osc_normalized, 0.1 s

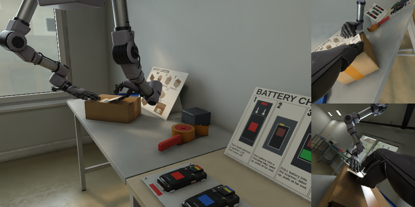R 213 -66 147, -15 73 -66, -12 65 75, 23, tips 15 27 125, 22 65 125, 5 64 125, -12 65 122, -32 65 110. L 147 143 66, 11 -27 -96, -34 89 -29, 30, tips 56 -104 75, 30 -144 97, 5 -154 101, -20 -145 98, -44 -122 85. Base. Camera -762 -836 434, 85 46 -26, 48 -88 1

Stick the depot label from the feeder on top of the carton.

[0.000, 0.000, 0.000, -0.003, -0.005, -0.001, 0.52, 0.000, 0.000, 0.000, 0.000, 0.000, 0.000, 0.000, 0.000, 0.000, 0.000, 0.000, 0.000, 0.000, 0.000, 0.000, 0.000, 0.000, 0.000, 0.000, 0.000, 0.000, 0.69, 0.000, 0.000, 0.000, 0.000, 0.000, 0.000, 0.000, 0.000, 0.000, 0.000, -0.007, -0.007, 0.000, 0.000, 0.000, 0.000, 0.000, 0.000]
